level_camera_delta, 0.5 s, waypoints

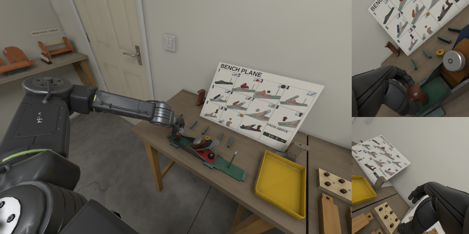R 529 336 66, 11 91 40, 25 -42 87, 52, tips 11 7 104, 18 72 105, 3 72 105, -8 31 50, -17 32 45. L 8 473 418, 0 100 0, -49 0 -87, 34, tips 13 -15 104, 20 -62 105, 5 -62 106, -8 -34 55, -18 -32 50. Base. Camera 1377, 0 67 74, 100 0 0

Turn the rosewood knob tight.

R500500500500500500499t500500500r500500500l501500500 L499500500500536500482t502479495i499510498m500510497r500500498l501500498 B500500500
